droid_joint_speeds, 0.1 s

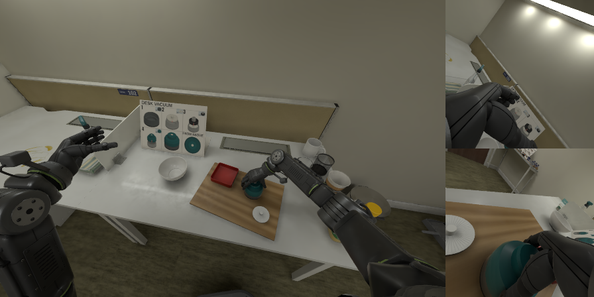R joints 42 29 -45 53 86 -72 -87, 540 -205 51, 0 0 -100, 2 100 0, 81, tips 18 -15 102, 17 90 103, 2 88 105, -11 84 102, -24 83 88. L joints 7 19 22 144 38 -70 86, 478 254 458, 67 -73 -11, -73 -68 5, 81, tips 13 10 103, 18 -89 104, 3 -89 105, -11 -90 102, -24 -88 86. Torso joints 794. Base. Camera 135 -9 718, 72 -8 -69, -11 -99 0

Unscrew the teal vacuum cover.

[-0.01, 0.03, -0.03, 0.06, 0.00, 0.05, 0.08, 0.00, -0.001, -0.012, -0.004, 0.000, 0.011, -0.004, -0.001, 0.011, 0.000, 0.000, 0.015, 0.000, 0.001, 0.017, -0.005, -0.02, 0.00, 0.01, 0.01, 0.01, 0.01, 0.00, 0.00, 0.000, 0.000, 0.000, 0.000, 0.000, 0.000, 0.000, 0.000, 0.000, 0.000, 0.000, 0.000, 0.000, 0.000, 0.000, 0.002, 0.000, 0.000, 0.00]
